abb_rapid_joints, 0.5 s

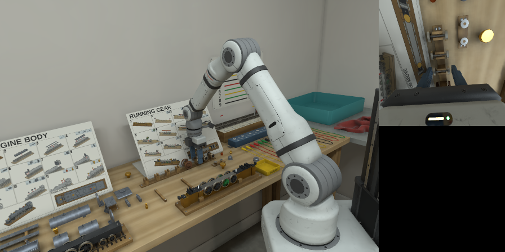R joints 50 33 102 0 45 92, 405 -411 892, 0 0 -100, -62 79 1, 48. Torso joints 466. Base. Camera 289 590 1403, 13 -94 -33, -99 -11 -9
MoveAbsJ [50.0,33.1,102.0,0.0,45.3,91.8], vmax, fine, tool0;
g_MoveTo 47.6;
Set_torso [465.7];
Set_base [0.0,0.0,0.0];

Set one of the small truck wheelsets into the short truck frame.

MoveAbsJ [50.0,33.2,102.0,0.0,45.2,91.9], vmax, fine, tool0;
g_MoveTo 7.6;
